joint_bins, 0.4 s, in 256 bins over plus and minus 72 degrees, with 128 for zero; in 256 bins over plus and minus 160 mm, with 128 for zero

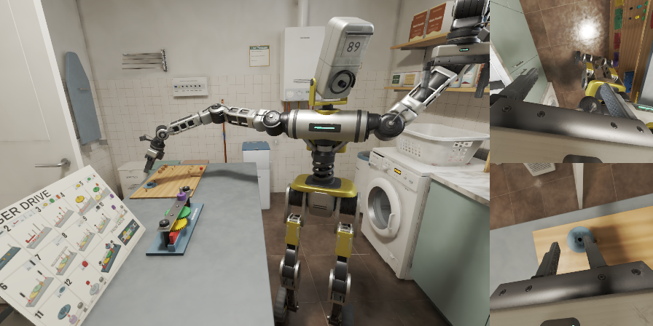R joints 43 102 -72 54 -74 46 20, 228 -833 113, 20 -43 -88, -91 -41 -1, 42. L joints 24 141 12 103 149 -110 19, 229 332 466, 0 0 -100, 0 -100 0, 110. Torso joints 464. Base. Camera 1071 85 507, -87 -39 -32, -40 92 -3

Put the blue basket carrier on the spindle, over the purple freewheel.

126 119 118 115 140 120 121 98 128 128 128 128 128 128 128 255 128 128 128 128
